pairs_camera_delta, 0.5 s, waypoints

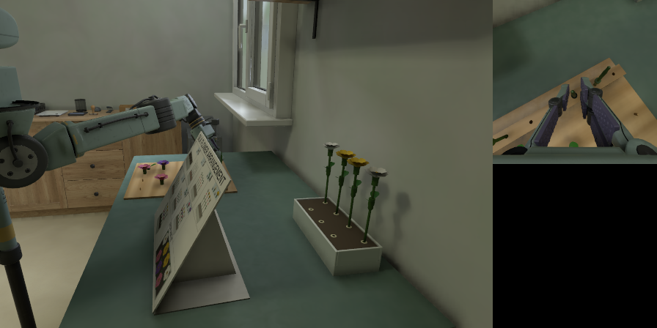R -110 -26 1274, 53 84 9, -31 29 -90, 19. Base. Camera 465, 2 -95 -31

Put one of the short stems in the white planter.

position x=+0 y=+0 z=+0 rotation rx=-0.2 ry=+0.0 rz=-0.1 grip=-19 | base forward=+0 left=+0 turn_left=+0.0
